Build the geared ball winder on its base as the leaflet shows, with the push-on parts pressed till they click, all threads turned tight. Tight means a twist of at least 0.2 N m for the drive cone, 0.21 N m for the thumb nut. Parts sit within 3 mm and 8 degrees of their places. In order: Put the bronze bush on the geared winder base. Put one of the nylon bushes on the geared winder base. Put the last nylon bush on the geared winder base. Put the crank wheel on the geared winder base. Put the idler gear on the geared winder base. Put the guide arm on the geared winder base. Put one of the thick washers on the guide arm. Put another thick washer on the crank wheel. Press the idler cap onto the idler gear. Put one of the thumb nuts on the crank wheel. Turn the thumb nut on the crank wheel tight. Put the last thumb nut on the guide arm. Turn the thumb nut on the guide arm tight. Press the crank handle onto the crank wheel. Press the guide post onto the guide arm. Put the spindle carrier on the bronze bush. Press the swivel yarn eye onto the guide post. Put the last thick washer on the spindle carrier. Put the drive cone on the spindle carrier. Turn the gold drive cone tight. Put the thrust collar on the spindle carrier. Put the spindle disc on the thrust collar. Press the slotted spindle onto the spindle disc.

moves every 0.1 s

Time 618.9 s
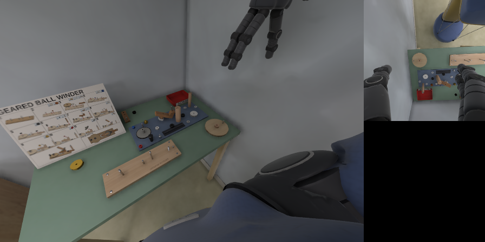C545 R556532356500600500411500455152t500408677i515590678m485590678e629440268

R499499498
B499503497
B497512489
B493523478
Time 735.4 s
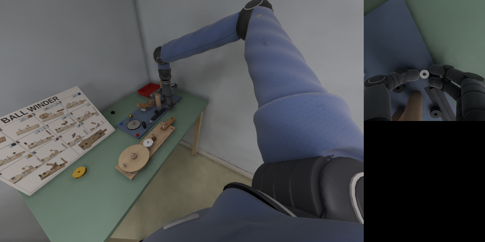C545 R474640437500600500550500413020t500478658i515521660m485521660e566513393

Ri500501500
R500499499
hold
hold
R500499499
R500500499
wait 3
Rt500505500i500495500m500495500
hold
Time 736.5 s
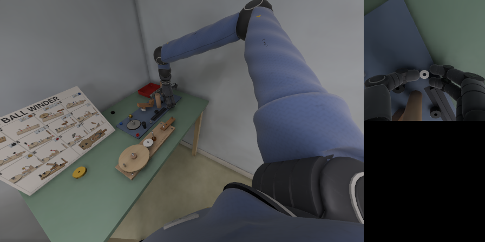C545 R475640437500600500550500413017t500480658i515519660m485520660e566514393

hold
R499499499t500503500i500495500m500495500
Rt500498500i500495500m500500501
Ri500495500
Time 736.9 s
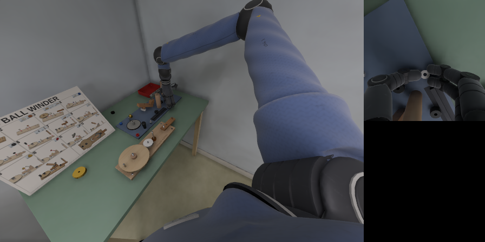C545 R475640437500600500550500413011t500482658i515513660m485517660e566514393

Ri500495500
Ri500495500m500500499
Ri500495500
Rt500502499i500500499m500498499
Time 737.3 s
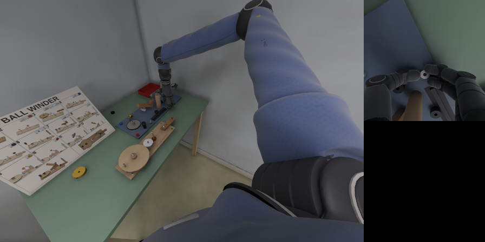C545 R474640437500600500550500413010t500480658i515508660m485517660e566514393

Rt500504499i500500499m500496499
hold
hold
Rt500503499i500499500
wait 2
R500493498
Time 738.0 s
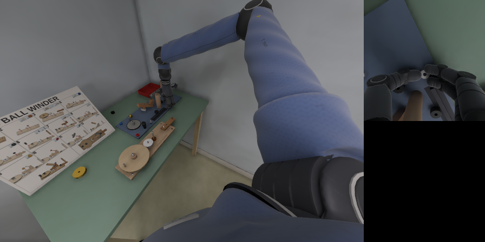C545 R474640437500600500550500413008t500482658i515509659m485517660e566514393

R500485498
R499475499
R499468499e501485495
R499461498e501480493
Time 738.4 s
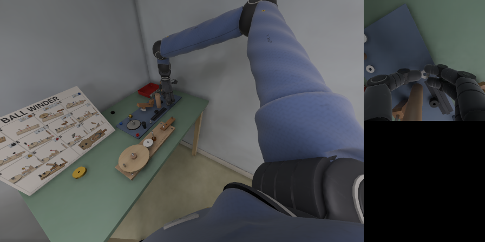C545 R474632437500600500550500413008t500482658i515509659m485517660e567509391

R499456495500499500500e502479492
R499457479499495500500e507479490
R500465462499491500500e512481490
R499482446500489499500e514488493
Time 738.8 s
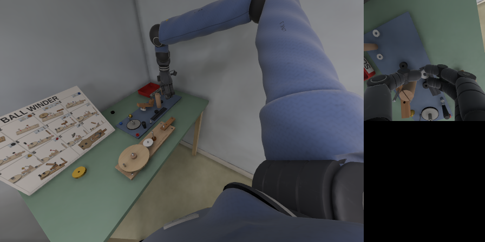C545 R475615429500600500555500417008t500482658i515509659m485517660e572499387

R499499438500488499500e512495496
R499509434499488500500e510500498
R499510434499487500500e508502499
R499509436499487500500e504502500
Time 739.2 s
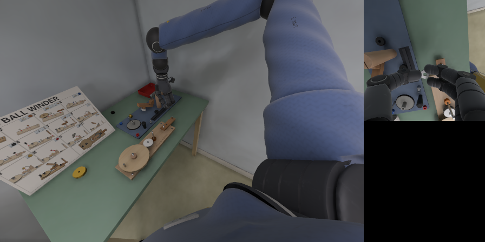C545 R474617403500600502569501428008t500482658i515509659m485517660e576497385

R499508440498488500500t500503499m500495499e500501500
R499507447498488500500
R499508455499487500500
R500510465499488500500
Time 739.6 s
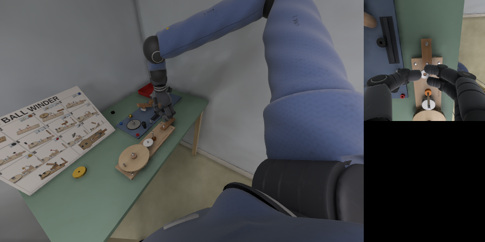C545 R474621381500600501581501442008t500482659i515509659m485516661e575496385

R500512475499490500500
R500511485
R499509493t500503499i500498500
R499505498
